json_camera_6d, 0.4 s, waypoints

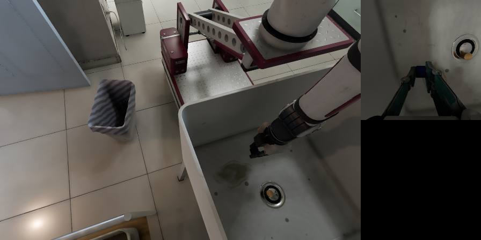R 260 103 618, -3 44 90, 18 89 -43, 21. Camera 1228, 3 -44 -90
{"arm": {"position": [0.260, 0.103, 0.618], "rotation": [0.984, -0.146, 0.103, 0.177, 0.886, -0.429], "gripper": 0.021}}

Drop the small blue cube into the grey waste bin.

{"arm": {"position": [0.184, 0.057, 0.510], "rotation": [0.984, -0.145, 0.105, 0.177, 0.887, -0.427], "gripper": 0.000}}
